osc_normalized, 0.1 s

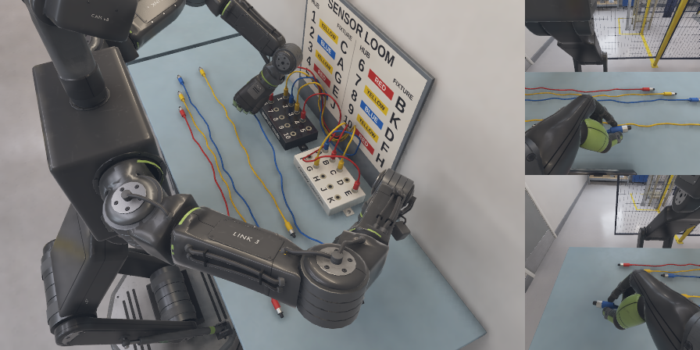R 392 -401 94, 4 -53 -85, -92 31 -23, 3, tips 17 34 124, 16 58 126, 7 45 64, -10 42 57, -22 41 52. L 392 213 92, 3 54 -84, 92 32 23, 2, tips 17 -34 125, 16 -59 126, 7 -44 65, -10 -43 58, -22 -41 52. Base. Camera 76 -614 896, 26 55 -79, 91 -42 0

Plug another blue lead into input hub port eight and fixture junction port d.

[0.011, 0.052, 0.092, 0.038, -0.079, -0.073, 1.00, 0.000, 0.000, 0.000, 0.000, 0.000, 0.000, 0.000, 0.000, 0.000, 0.000, 0.000, 0.000, 0.000, 0.000, 0.000, 0.013, -0.014, 0.093, -0.034, -0.079, 0.075, 1.00, 0.000, 0.000, 0.000, 0.000, 0.000, 0.000, 0.000, 0.000, 0.000, 0.000, 0.000, 0.000, 0.000, 0.000, 0.000, 0.000, 0.000, 0.000]
